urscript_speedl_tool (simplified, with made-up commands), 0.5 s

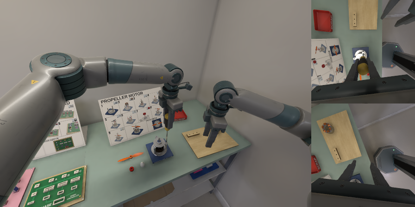R 249 479 385, 0 100 0, -15 0 -99, 56. L 61 433 443, 0 100 0, 44 0 -90, 29. Base. Camera 667, 0 57 82, 100 0 0

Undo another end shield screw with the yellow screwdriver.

right: speedl(in_tool([0.000, 0.000, 0.000, 0.00, 0.00, 0.00]), a=5)
right: rq_move(143)
left: speedl(in_tool([0.001, 0.003, 0.000, -0.01, 0.00, 2.19]), a=5)
left: rq_move(218)
set_base([0.000, 0.000, 0.000])
